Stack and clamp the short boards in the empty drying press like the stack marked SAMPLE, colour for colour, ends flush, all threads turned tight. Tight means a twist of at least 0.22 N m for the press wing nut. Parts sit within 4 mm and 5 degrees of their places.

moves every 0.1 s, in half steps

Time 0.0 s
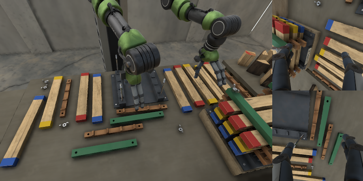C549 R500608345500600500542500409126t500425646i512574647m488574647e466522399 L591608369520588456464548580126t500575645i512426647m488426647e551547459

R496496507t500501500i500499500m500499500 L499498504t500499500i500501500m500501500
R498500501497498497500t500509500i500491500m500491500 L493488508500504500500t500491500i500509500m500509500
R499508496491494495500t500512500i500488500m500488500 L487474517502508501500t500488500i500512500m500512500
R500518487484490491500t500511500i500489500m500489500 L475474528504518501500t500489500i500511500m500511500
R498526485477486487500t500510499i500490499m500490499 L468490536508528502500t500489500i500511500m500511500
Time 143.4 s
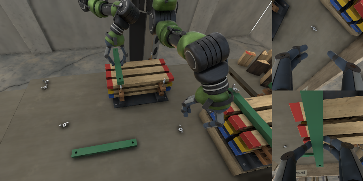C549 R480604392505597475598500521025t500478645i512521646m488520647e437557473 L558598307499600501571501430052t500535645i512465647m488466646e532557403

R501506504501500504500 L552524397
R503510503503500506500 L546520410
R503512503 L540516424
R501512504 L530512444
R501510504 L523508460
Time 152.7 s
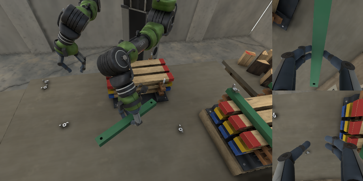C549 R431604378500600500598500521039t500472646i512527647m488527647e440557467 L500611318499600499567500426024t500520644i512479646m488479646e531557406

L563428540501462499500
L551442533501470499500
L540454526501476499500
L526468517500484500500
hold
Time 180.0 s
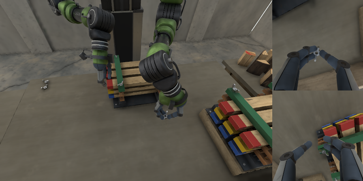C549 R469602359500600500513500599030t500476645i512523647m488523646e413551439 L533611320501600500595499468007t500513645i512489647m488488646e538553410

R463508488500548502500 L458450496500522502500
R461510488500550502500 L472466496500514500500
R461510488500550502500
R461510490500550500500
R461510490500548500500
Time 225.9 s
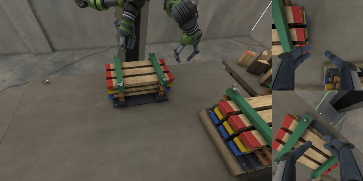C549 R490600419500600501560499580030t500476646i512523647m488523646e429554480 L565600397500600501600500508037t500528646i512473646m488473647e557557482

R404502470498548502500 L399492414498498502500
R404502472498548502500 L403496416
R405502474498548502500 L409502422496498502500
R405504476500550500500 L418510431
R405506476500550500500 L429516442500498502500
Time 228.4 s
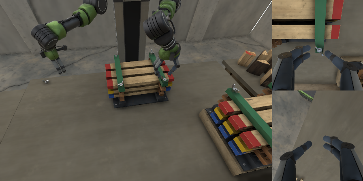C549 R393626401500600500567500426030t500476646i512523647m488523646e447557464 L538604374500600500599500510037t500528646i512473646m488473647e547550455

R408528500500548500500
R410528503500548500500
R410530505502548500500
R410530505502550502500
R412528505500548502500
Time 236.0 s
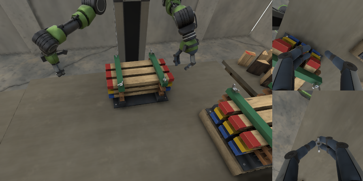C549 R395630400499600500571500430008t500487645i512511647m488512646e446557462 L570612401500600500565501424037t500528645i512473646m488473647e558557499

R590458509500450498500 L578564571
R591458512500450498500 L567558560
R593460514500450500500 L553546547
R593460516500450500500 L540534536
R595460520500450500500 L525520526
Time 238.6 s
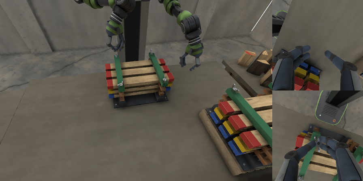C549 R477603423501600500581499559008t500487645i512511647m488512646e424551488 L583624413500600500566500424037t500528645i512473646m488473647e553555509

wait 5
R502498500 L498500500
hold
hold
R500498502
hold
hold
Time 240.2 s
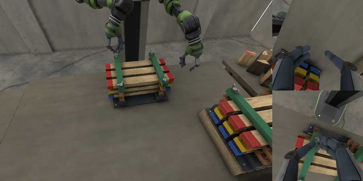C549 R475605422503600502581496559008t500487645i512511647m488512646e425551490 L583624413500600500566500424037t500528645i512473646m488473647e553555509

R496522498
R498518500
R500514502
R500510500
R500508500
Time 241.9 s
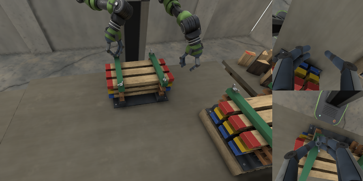C549 R474610422502600501581498559010t500485645i512511647m488513647e425551490 L583624413500600500566500424037t500528645i512473646m488473647e553555509

R519474515t500497500i500504500m500504500
R532482526t500496500i500505500m500505500
R544492533t500488500i500513500m500512500
R548502531500500500500i500512500
R545508523
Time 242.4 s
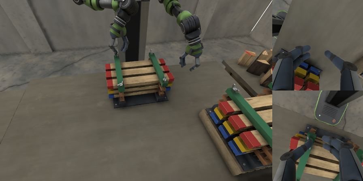C549 R481607426500600500581500559030t500475645i512522646m488523646e424552484 L583624413500600500566500424037t500528645i512473646m488473647e553555509

R532508496
R516506471i500502500
R488504461m500501500
R466502466
R448502491500494500500t500497501
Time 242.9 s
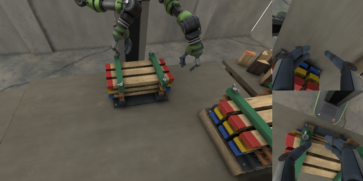C549 R483608422500600500581500559035t500475644i512527647m488527646e428553483 L583624413500600500566500424037t500528645i512473646m488473647e553555509

R445500519500486500500
R457502545500480500500t500495501
R474500561500478500500
R504502560500480500500t500497501
R529500548500480500500
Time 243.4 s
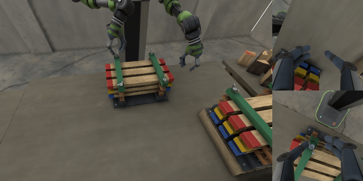C549 R476608429500600500573500568042t500468646i512527647m488527646e418549488 L583624413500600500566500424037t500528645i512473646m488473647e553555509

R547500519500480500500t500502500
R549500491500478500500t500504500
R536500466500478500500t500505499
R519500449500478498500t500504499
R489500449500478498500
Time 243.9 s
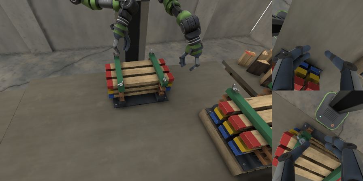C549 R484608428499600500563500578037t500473645i512527647m488527646e420551484 L583624413500600500565500424037t500528645i512473646m488473647e553555509

R462500462500478498500
R445500489498478500500
R441502516498478500500t500496501
R453502543498478500500
R472502558500478500500t500495501
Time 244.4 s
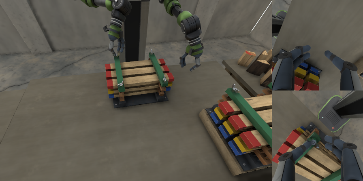C549 R476609425500600500550500587037t500473645i512527647m488527646e416547493 L583624413500600500566500424037t500528645i512473646m488473647e553555509

R502500558500478500500t500497501
R527500544500478500500
R545500517500480500500t500503500
R549500491502480500500t500505499
R542500464500478498500t500505499
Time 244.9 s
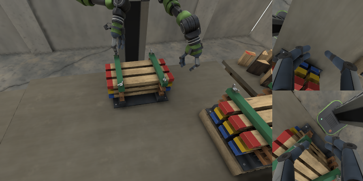C549 R479609433499600500537501593041t500469646i512527647m488527646e409546487 L582624413500600500565500424037t500528645i512473646m488473647e553555509

R521500449500478498500
R489500451500478498500t500501500
R460500462500478500500
R441500488500478500500t500497500
R437500514500478500500
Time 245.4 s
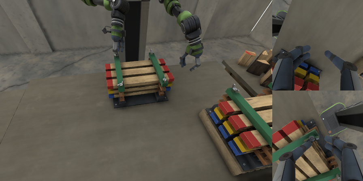C549 R478609424500600500521500598035t500475645i512527647m488527646e415546496 L583624413500600500566500424037t500528645i512473646m488473647e553555509

R452500539500478500500t500496500
R473500554498480500500t500497501
R503502554498480500500
R528502542500480500500t500502500
R545500515500478500500t500504499
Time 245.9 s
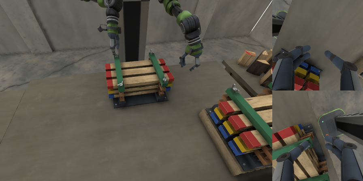C549 R473609433499600499507501600043t500467646i512527647m488527646e404540498 L583624413500600500565500424037t500528645i512473646m488473647e553555509

R553500491502478498500t500506499
R540500466502478498500
R521500451500478498500t500503500
R489500449500478500500
R460500460500478500500t500497501
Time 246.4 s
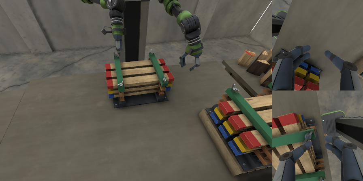C549 R479609427500600500491500600033t500477645i512527647m488527646e411543499 L583624413500600500566500424037t500528645i512473646m488473647e553555509

R443500485500478500500t500495501
R437500508498478500500t500495501
R452502535498480500500t500495501
R473504550500480500500t500498500
R505506552
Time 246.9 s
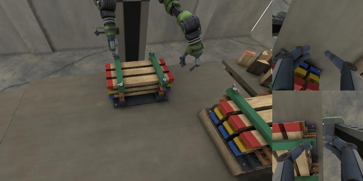C549 R470609428500600500476500597042t500467646i512527647m488527646e415538514 L583624413500600500566500424037t500528645i512473646m488473647e553555509

R530506542t500503499
R551506519t500506499
R562506496t500506499
R548504471t500503500
R527502456
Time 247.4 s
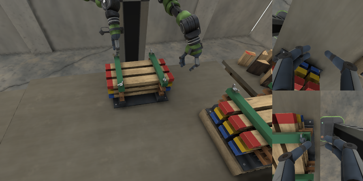C549 R476610431500600500473500596034t500475644i512527647m488527646e407540503 L582624413500600500565500424037t500528645i512473646m488473647e553555509

R503502456500504500500
R486502467500512500500t500495501
R477502481500516500500
R475502488500520500500t500494502
R476502497500520500500t500494502
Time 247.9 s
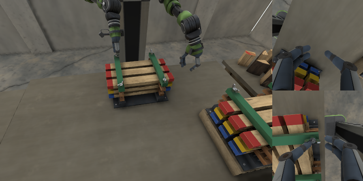C549 R476610425500600500480500598036t500474645i512527647m488527646e415542506 L583624413500600500566500424037t500528645i512473646m488473647e553555509

R476502501500520500500
R478502505500522500500t500496500
R478502507500522502500
R481502509500520502500
R483502509500518502500t500501500
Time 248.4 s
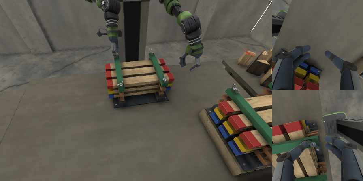C549 R473610425501600499493501600043t500467646i512527647m488527646e414541507 L583624413500600500566500424037t500528645i512473646m488473647e553555509

Rt500503500
Rt500505499
Rt500506499
Rt500507499
Rt500508499
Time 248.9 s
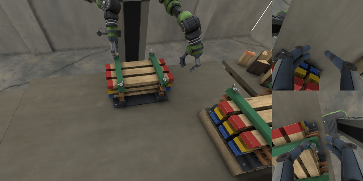C549 R473610425501600499497501600043t500467646i512527647m488527646e414541506 L583624413500600500566500424037t500528645i512473646m488473647e553555509

Rt500508499
Rt500509498
hold
Rt500509498
Rt500509498
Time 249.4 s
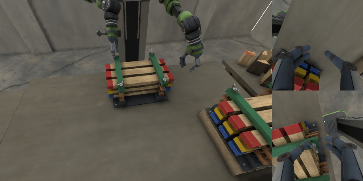C549 R473611425501600499498501600041t500469646i512527647m488527646e414541506 L583624413500600500566500424037t500528645i512473646m488473647e553555509

R492500508502504502500t500510498
R491500511502516502500
R493500516502530502500t500510498
R495500520502544502500t500511498
R497500520500550502500
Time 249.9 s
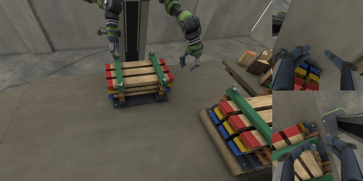C549 R473610426500600500510500600040t500469646i512527647m488527646e412542503 L583624412500600500566500424037t500528645i512473646m488473647e553555509

R499500522500552502500
R501502522500552502500t500513497
R503502522502554502500
R505502522502554502500t500514497
R507500522502554502500t500515496
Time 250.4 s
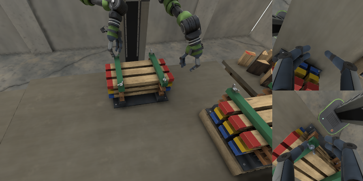C549 R474611428501600499544501590042t500468646i512527647m488527646e412545494 L583624412500600500566500424037t500528645i512473646m488473647e553555509

R509500521502554502500t500516496
R511500521502554502500t500517496
R513500519502552502500t500519496
R513500519502548500500
R513500517502544500500t500521495
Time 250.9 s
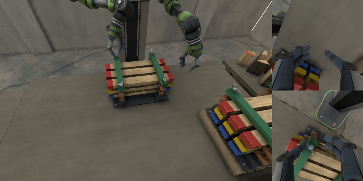C549 R477610428500600499572501570044t500466646i512527647m488527646e416549488 L583624412500600500565500424037t500528645i512473646m488473647e553555510

R511500517502532500500t500522494
R509502519504520502500t500523494
R505500518t500524493
Rt500526493
hold
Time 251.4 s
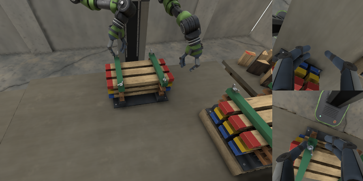C549 R477611428500600499580501560043t500467646i512527647m488527646e419550486 L582624412500600500565500424037t500528645i512473646m488473647e553555510

Rt500527492
R509500519t500528492
R519500523t500529491
R527500524t500529491
R531500522t500530490
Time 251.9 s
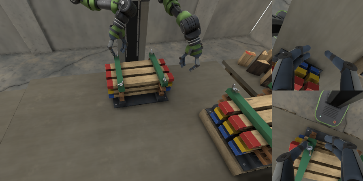C549 R478611429499600499581501559044t500466646i512527647m488527646e420551485 L582624412500600500565500424037t500528645i512473646m488473647e553555510

R529500518502502498500t500532490
Rt500534489
Rt500537489
Rt500537488
Rt500538488
hold
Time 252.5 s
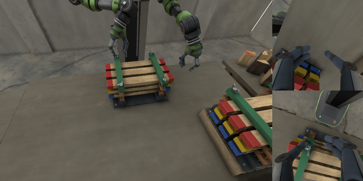C549 R479611429499600499581502559047t500462646i512527647m488527646e421551484 L582624412500600500565500424037t500528645i512473646m488473647e553555509

hold
hold
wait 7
R508500506
R496496500
R494482500
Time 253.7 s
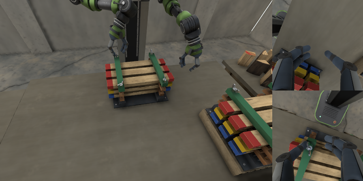C549 R478611428499600500581501559041t500468646i512527647m488527646e421551485 L582624412500600500566500424037t500528645i512473646m488473647e553555509

R502462500
R509442485500492498500t500531488
R516428463500482498500
R522440433500468498500t500519492
R517462411500460500500t500485506
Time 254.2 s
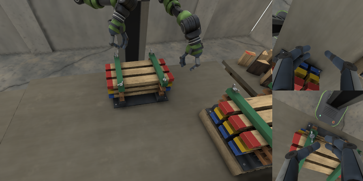C549 R480600422501600501574499568012t500498636i512527647m488527646e424552487 L583624413500600500566500425037t500528645i512473646m488473647e553555509

R514482395498456500500t500476510
R513492391498456500500t500478508
R513496391498454500500t500488503
R513498393498454500500t500494501
R514498395498454500500
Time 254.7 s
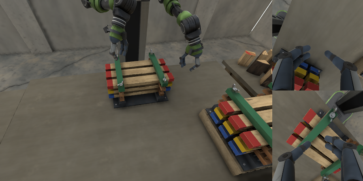C549 R483599399500600501548499588037t500473645i512527647m488527646e437555482 L583624412500600500565500424037t500528645i512473646m488473647e553555509

R514498395496454500500
R516498395496454500500
R514500395498454500500
R514502399498456500500
R512504407498460498500
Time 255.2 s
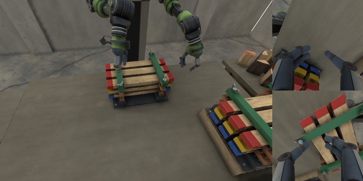C549 R486599377500600501518499598038t500472645i512527647m488527646e448557470 L583624413500600500566500424037t500528645i512473646m488473647e553555509

R511510419498466498500
R510518432498470498500
R507522450498478500500
R504522466498484500500
R503516482
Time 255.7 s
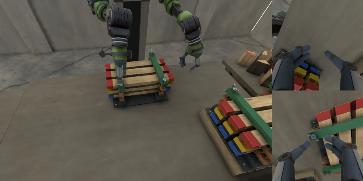C549 R488603365500600500500500600038t500472645i512527647m488527646e452557461 L583624413500600500566500424037t500528645i512473646m488473647e553555509

hold
hold
hold
hold
R498512502
R498526500500498500500
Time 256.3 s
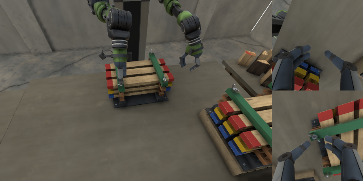C549 R488605364500600500499500600038t500472645i512527647m488527646e452557460 L583624413500600500566500424037t500528645i512473646m488473647e553555509

R496538502
R496538502
R492528504
R488516505500504500500
R486506507500516500500
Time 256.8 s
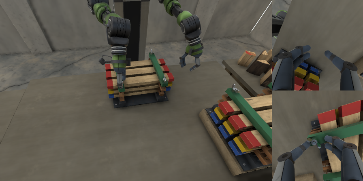C549 R487611364500600500499500600038t500472645i512527647m488527646e452557461 L583624413500600500566500424037t500528645i512473646m488473647e553555509

R485500509500530500500
R489498509498542500500
R489500511500546502500t500501500
R489500511500550502500
R491500513500550502500t500503500
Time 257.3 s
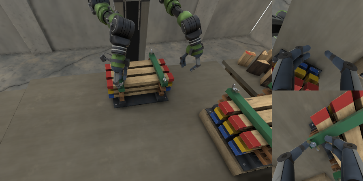C549 R486611365500600500527500596040t500470646i512527647m488527646e452557461 L583624413500600500566500424037t500528645i512473646m488473647e553555509

R493500516500550502500
R493500518500550502500
R497500518502550500500t500505499
R499500518502550500500t500506499
R501500516502546502500
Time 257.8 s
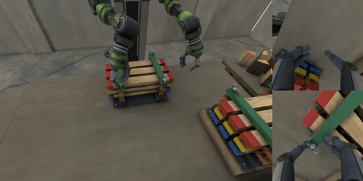C549 R486611367501600499558500582042t500468646i512527647m488527646e454557458 L583624412500600500565500424037t500528645i512473646m488473647e553555509

R501500516502540502500t500508498
R501502514502528502500
Rt500509498
Rt500510498
R495500514t500511498
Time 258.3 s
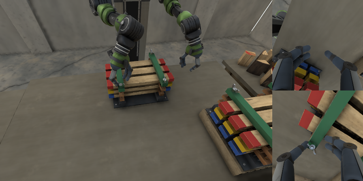C549 R487611367500600499569501573041t500468646i512527647m488527646e456556456 L583624412500600500565500424037t500528645i512473646m488473647e553555510

hold
Rt500512497
hold
Rt500512497
R497500512t500512497
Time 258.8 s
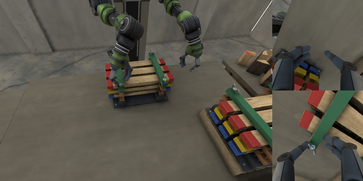C549 R487611367500600499569501573040t500470646i512527647m488527646e456556456 L583624412500600500565500424037t500528645i512473646m488473647e553555510

R499500514502506500500t500512497
R505500516502518500500t500513497
R513500521502532500500
R519500521502542500500
R523500519502546500500t500514497
